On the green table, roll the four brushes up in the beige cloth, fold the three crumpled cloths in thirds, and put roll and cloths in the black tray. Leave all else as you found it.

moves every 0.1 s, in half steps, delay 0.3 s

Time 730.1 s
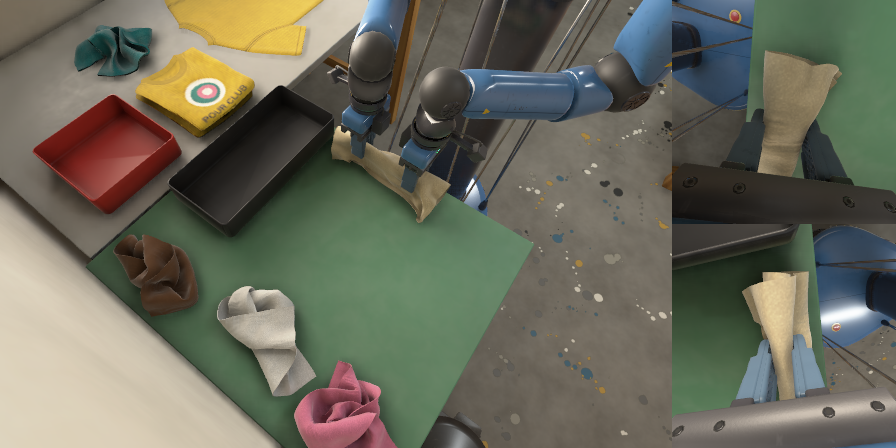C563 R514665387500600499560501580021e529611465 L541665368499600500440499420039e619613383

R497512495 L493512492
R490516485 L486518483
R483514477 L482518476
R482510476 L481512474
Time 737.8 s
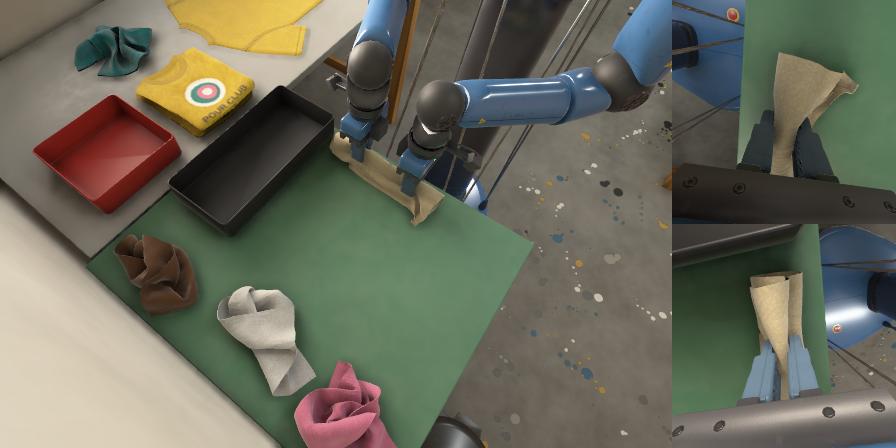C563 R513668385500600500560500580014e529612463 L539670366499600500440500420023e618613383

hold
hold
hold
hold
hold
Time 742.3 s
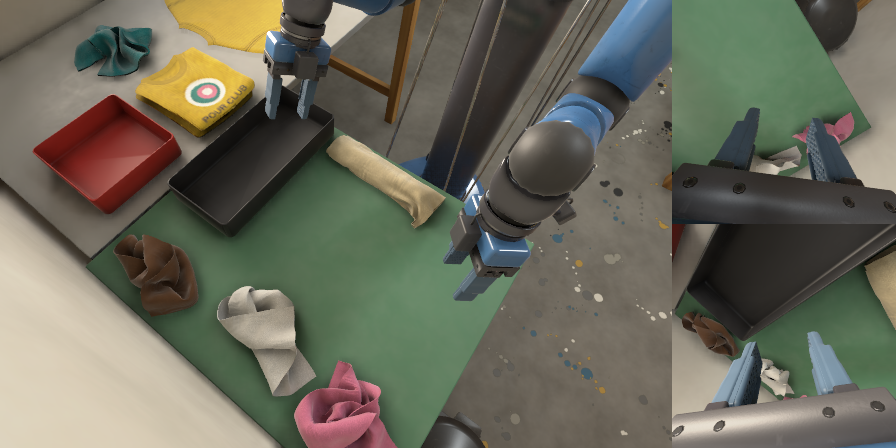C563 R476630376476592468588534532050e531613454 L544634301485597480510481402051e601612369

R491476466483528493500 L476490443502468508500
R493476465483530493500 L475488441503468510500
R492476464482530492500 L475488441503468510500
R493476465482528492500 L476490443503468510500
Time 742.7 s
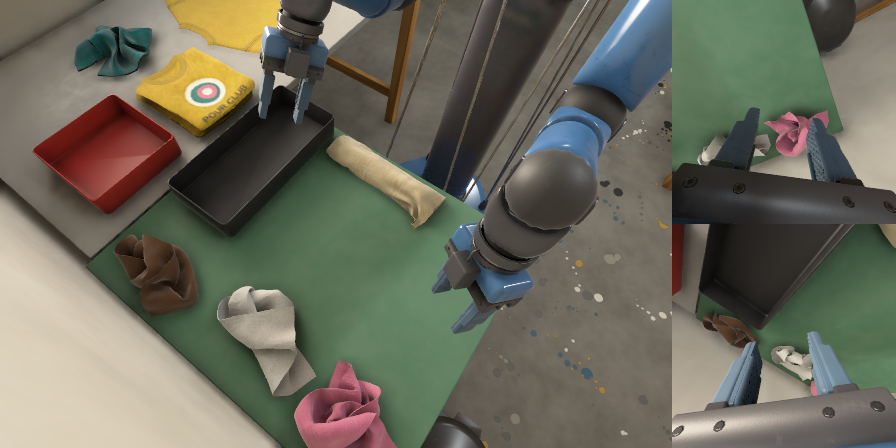C563 R474625370472588462594533510050e528614450 L539632289484596478533484407051e594609360

R493478467485526492500 L478492446502470508500
R493480470485524492500 L479492452502474508500
R495482473485520492500 L482492459502478508500
R497486479490516494500 L485494469501482506500
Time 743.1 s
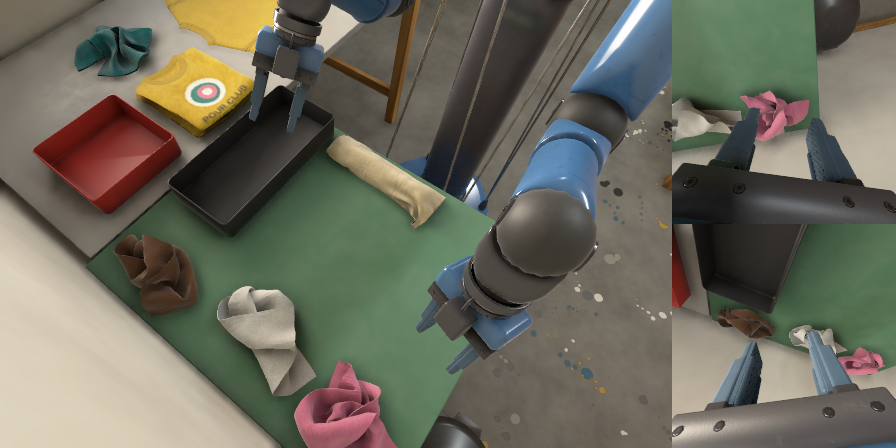C563 R473619362469585457595527485050e525614445 L534630276483596477556490418051e588604350

R499490485493512495500 L489494479500488504500
R499494494 L494496489499494503500
hold
hold
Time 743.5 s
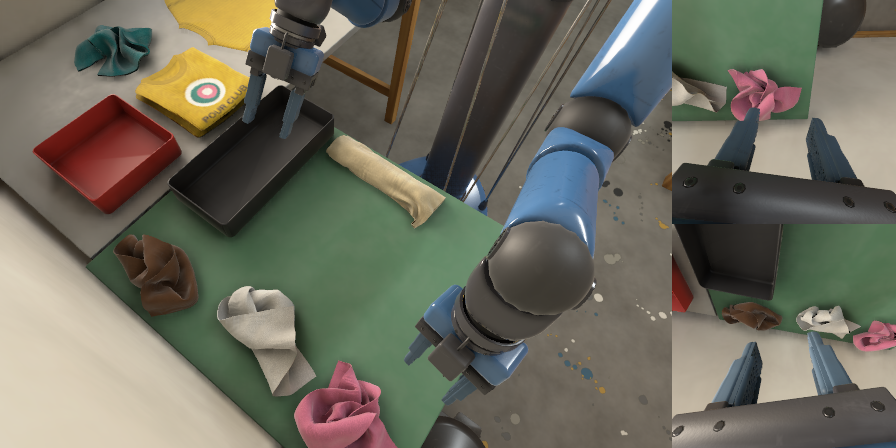C563 R472616356467583454593520469050e523614441 L530628268482595476568494427051e584600343

hold
L500500500
R500502500 L500504500
R500514500e500516500 L500514500e500516500
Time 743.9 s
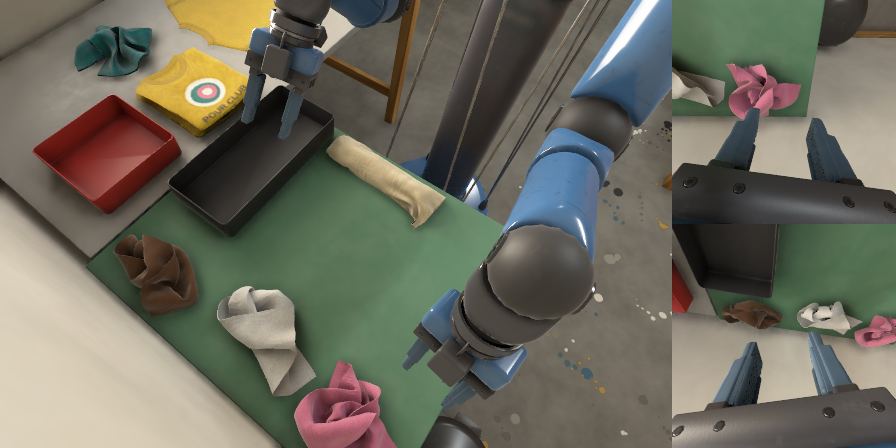C563 R471616356467582454592519467050e522613440 L530628267482595475570494428051e584600342

R500530500e500534500 L500530500e499532498
R500544500e501542502 L500544500e500542500
R499552498e504542507 L500552500e501542502
R500548500e503540505 L500546500e501542502
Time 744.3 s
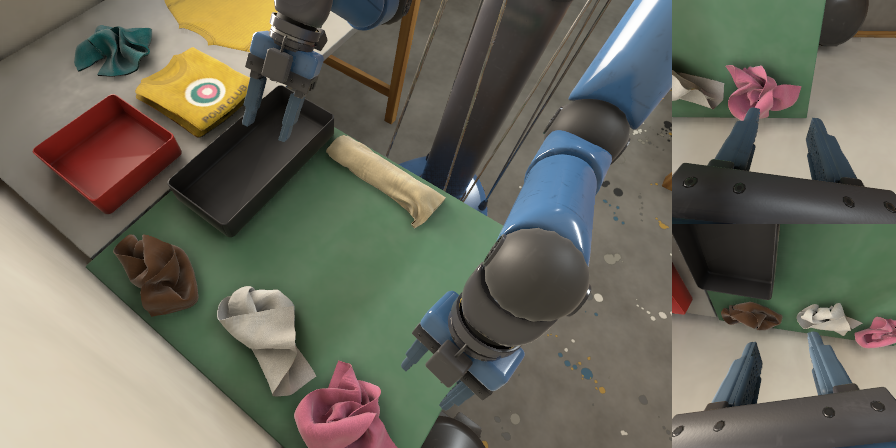C563 R472619356467582454592519467050e522617441 L530632267482595475570494428051e584603342

R500540500e501540502 L500540500e500540500
R500534500e499540498 L500536500e499540498
R500536500e500540500 L501538502e500540500
R500538500e501540502 L500538500e500540500
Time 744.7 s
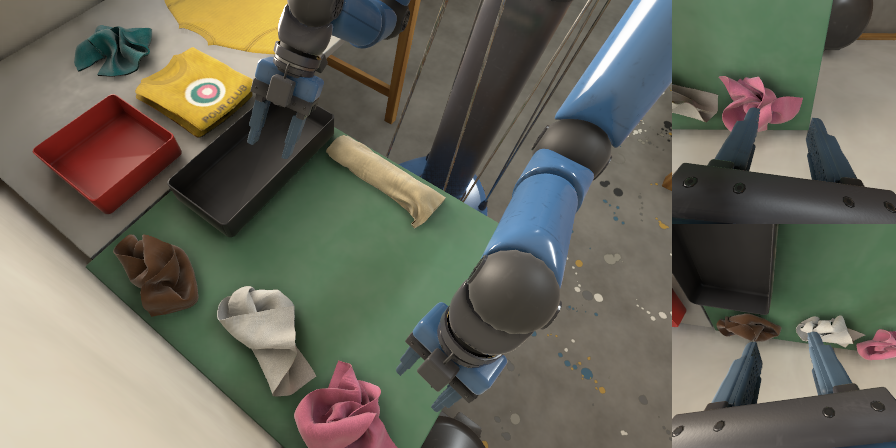C563 R471630356467582454592519467050e523626441 L530642266482595475570494428051e584612343

R500534500e499540498 L500534500e499538498
R500524500e496538493 L500522500e498536496
L500508500
R501500502
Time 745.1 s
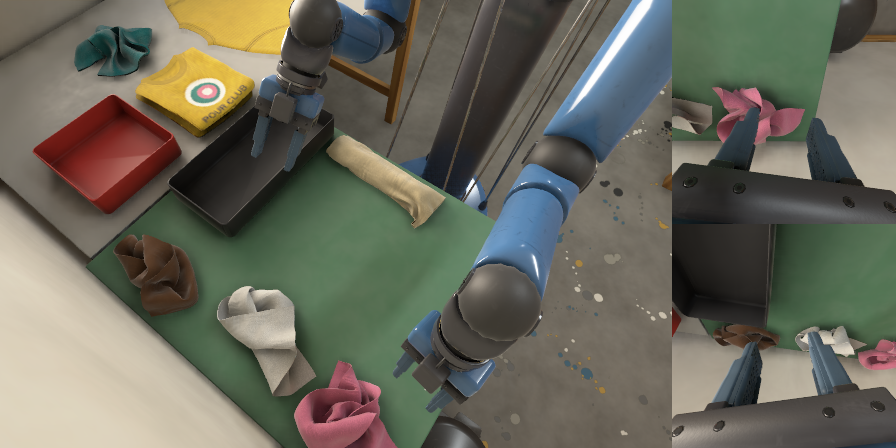C563 R471637356467582454592519467050e523633441 L530650267482595475570494428051e584619343

hold
hold
hold
L498508480502496499497
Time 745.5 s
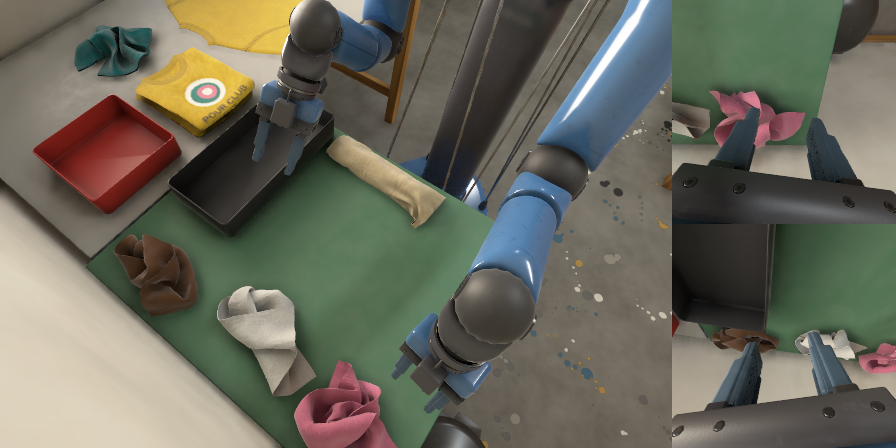C563 R471639356466582454592519467050e522637440 L530652266482595475570494428051e584623342

L493516458506494499500
L488524445508494498500
L487530439508492498497
L485534442509494495500
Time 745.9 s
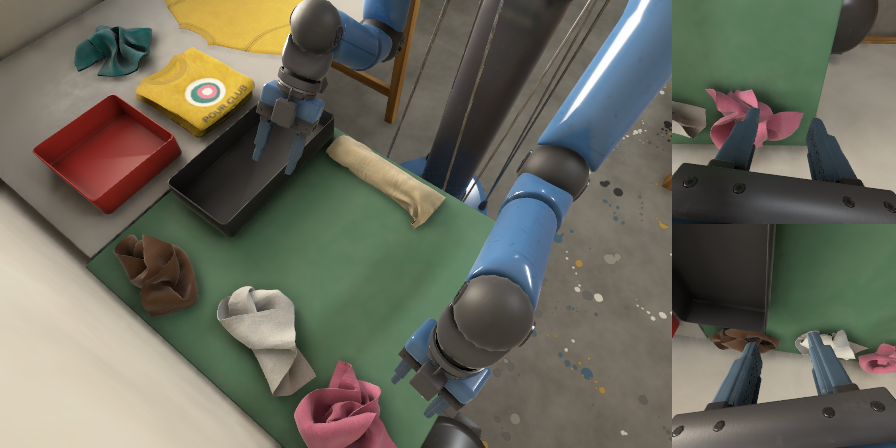C563 R471639356466582454592519467050e522637440 L529653264483595476571495430051e583623341

L483536448509496495497
L485540460509498495500
L486542471511500494497
L490530482509500495500
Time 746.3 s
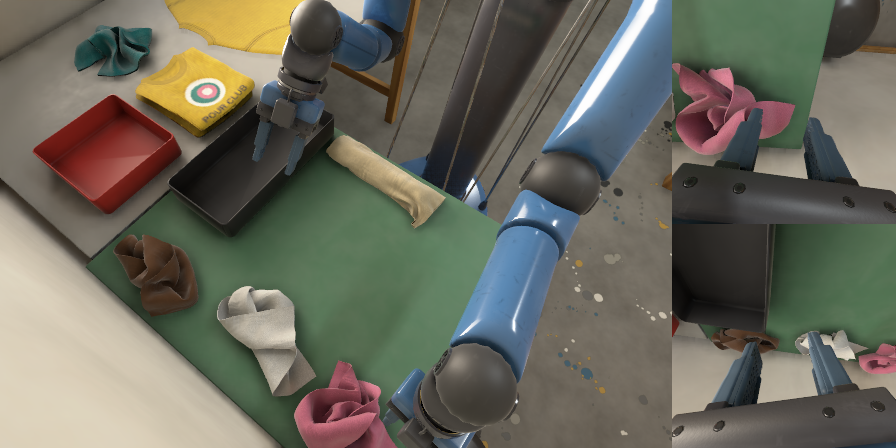C563 R471639356466582454592519467050e522637440 L526660251486597482574498433042e578613330

L496512493
hold
hold
hold
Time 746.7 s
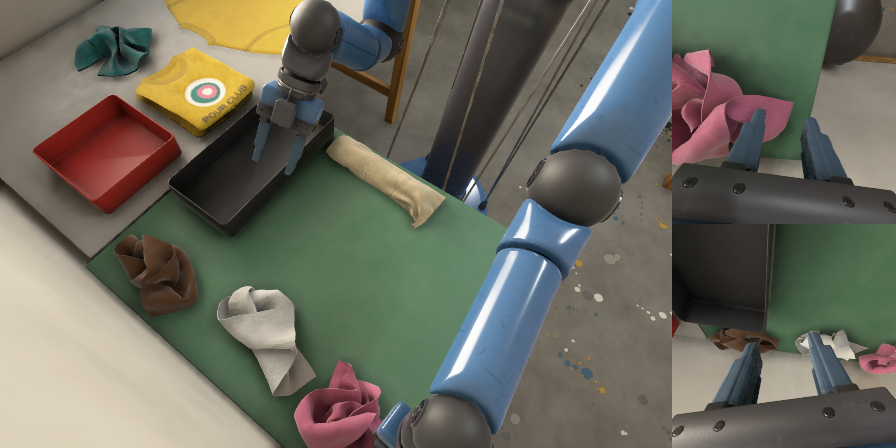C563 R471639356467582454592519467050e522637440 L523667245490599489574500433039e572598319

hold
L500512500
L497524499501500502500
L496526497499500503500
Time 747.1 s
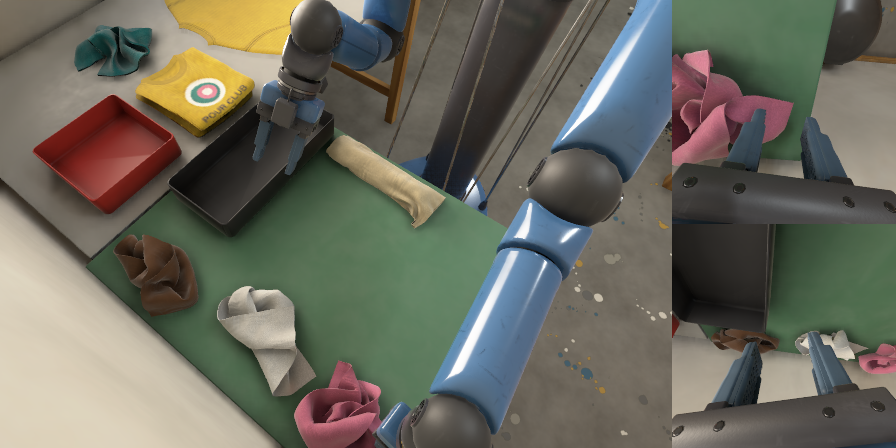C563 R471639356467582454592519467050e522637440 L523668245490599489574500433039e572598319

L499522498
hold
L500502500
hold
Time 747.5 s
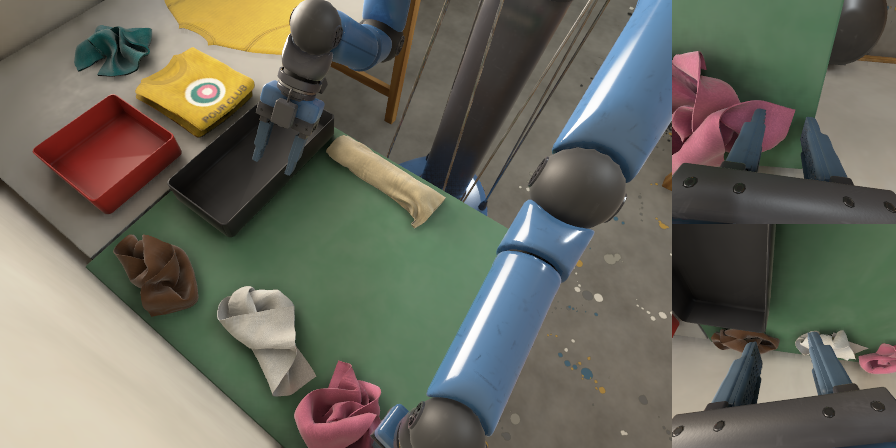C563 R471639356467582454592519467050e522637440 L523673245489599489574501433039e571596317

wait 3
L500502500
hold
L500502500
L500502500
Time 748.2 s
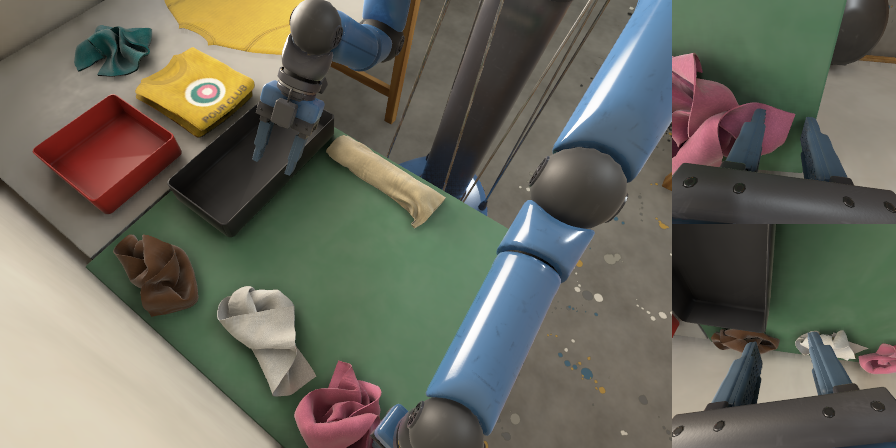C563 R471639356467582454592519467050e522637440 L523673245489599488574501433039e571596317

L498504501
L498504501500500500496
L498502501
hold
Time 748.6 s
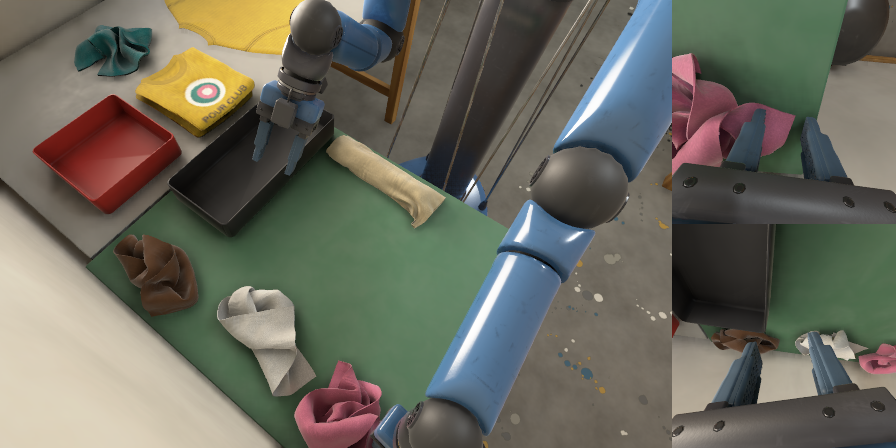C563 R471639356467582454592519467050e522637440 L523674245489599488574501433039e571595317

L497500504500500500496
L496500505
L497500504500500500496
L497500504
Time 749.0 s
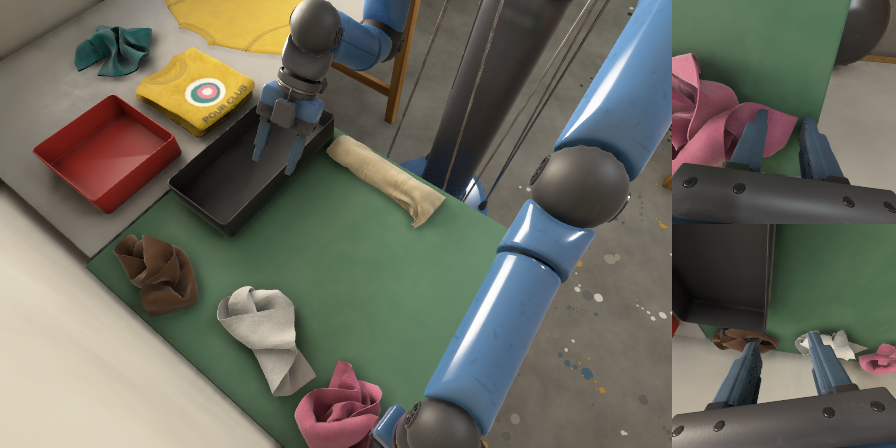C563 R471639356467582454592519467050e522637440 L523675245489599488574501433035e570594316

L497502504500500500496
L496504502
L496506502500500500496
L497508504
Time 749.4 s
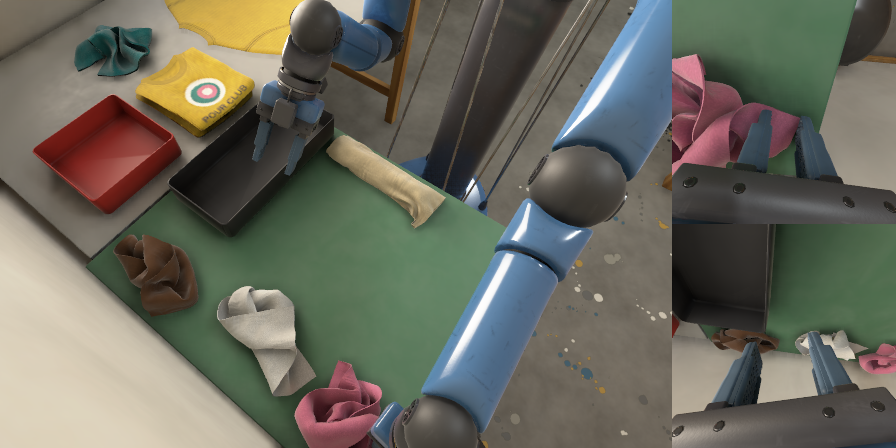C563 R471639356467582454592519467050e522637440 L522675246489599488574501433028e570595317

L497508504500500500496
L496508505
L497508504500500500496
L497508504
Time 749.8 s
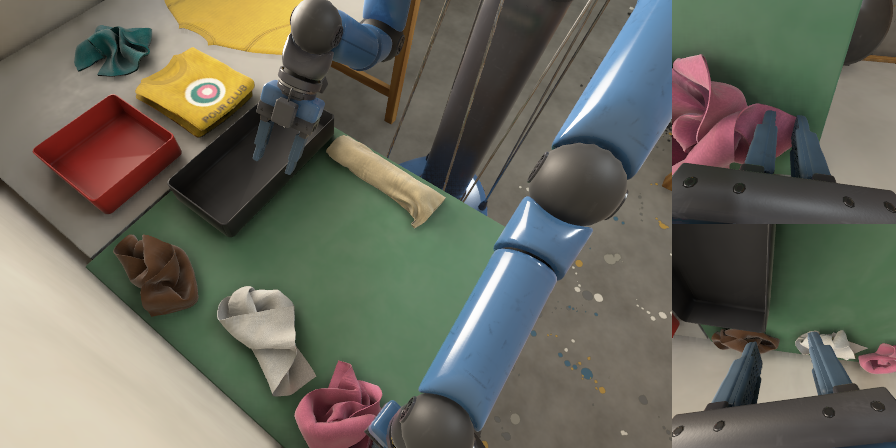C563 R472639356466582454592519467050e522637440 L521675246489599488574501433019e570594317

L499508503500500500497
hold
L501506502502500499497
hold
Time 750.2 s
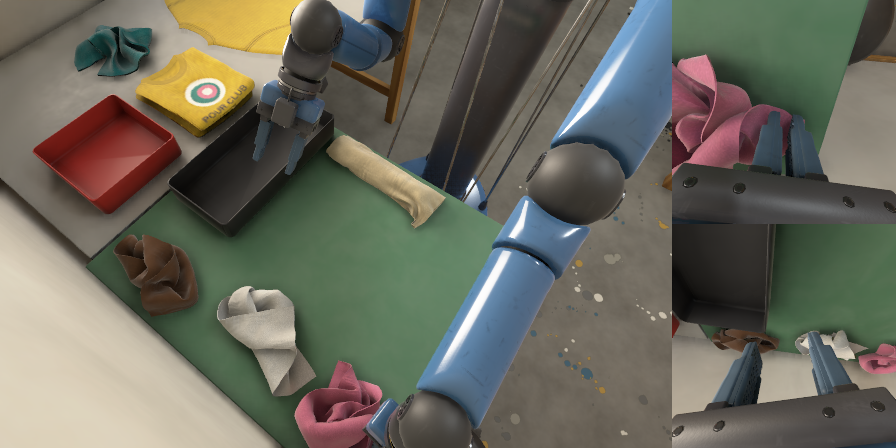C563 R472639356466582454592519467050e522637440 L520675247488599488574501433011e569594317

hold
hold
L502490499498498501508
L504478498496496502515
